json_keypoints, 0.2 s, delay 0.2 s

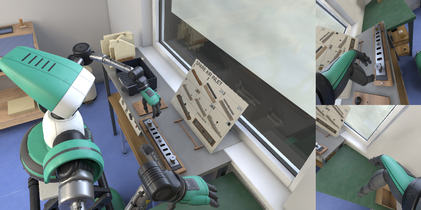R 329 -498 333, 0 0 -100, 100 0 0, 96, tips 15 -12 123, 21 106 124, 4 106 125, -13 107 122, -28 104 102. L 454 108 88, 1 0 -100, -44 90 0, 37, tips 16 -21 124, 24 -73 126, 6 -72 125, -10 -41 61, -22 -40 56. Base. Camera 123 -771 981, 29 69 -67, 92 -39 0
{"right": {"points": [329.1, -497.8, 453.1, 270.9, -497.7, 333.2, 386.9, -497.8, 333.0], "thumb": [14.9, -12.0, 123.1], "index": [21.1, 105.6, 124.2], "middle": [3.9, 106.3, 125.3], "ring": [-12.6, 106.7, 121.6], "little": [-28.2, 104.3, 102.2]}, "left": {"points": [452.1, 107.9, 208.0, 441.4, 133.9, 87.9, 466.2, 82.6, 88.1], "thumb": [16.0, -20.7, 123.9], "index": [24.4, -73.0, 125.6], "middle": [5.8, -72.3, 124.9], "ring": [-10.0, -41.4, 61.2], "little": [-22.0, -39.6, 55.8]}, "base": [0.0, 0.0, 0.000]}

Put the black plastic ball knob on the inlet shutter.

{"right": {"points": [328.8, -497.5, 453.0, 270.8, -497.4, 333.0, 386.8, -497.5, 333.0]}, "left": {"points": [487.7, 149.3, 208.1, 468.9, 170.5, 88.0, 508.9, 129.5, 88.2], "thumb": [15.4, -20.6, 124.4], "index": [23.9, -73.0, 125.6], "middle": [5.4, -72.8, 124.9], "ring": [-10.0, -41.2, 64.0], "little": [-21.8, -39.5, 58.0]}}
